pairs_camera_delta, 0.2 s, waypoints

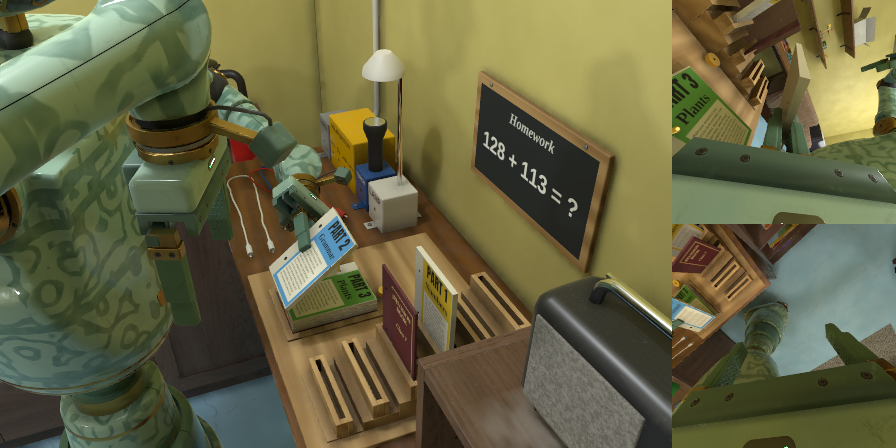R -119 38 560, 5 82 56, -9 57 -82, 110. L -46 37 1009, 12 67 -73, -62 -52 -59, 8. Base. Camera 738, -5 -82 -56

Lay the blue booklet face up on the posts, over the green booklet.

R: position x=+0 y=+0 z=+0 | L: position x=+5 y=-5 z=+18 rotation rx=-4.3 ry=-7.0 rz=+10.7 grip=-8
